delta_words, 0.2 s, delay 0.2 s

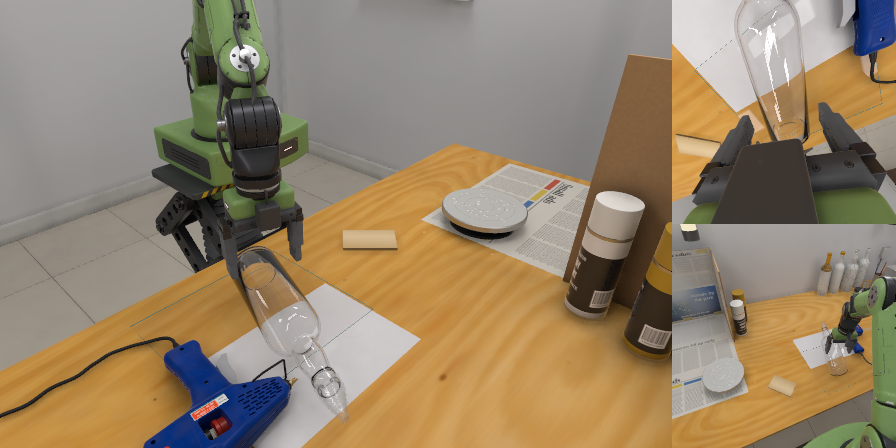R -114 436 632, 0 100 0, -89 0 -46, 94. Camera 543, 0 51 86, 100 0 0

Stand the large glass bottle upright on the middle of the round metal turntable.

R right 11 down 20 near 20
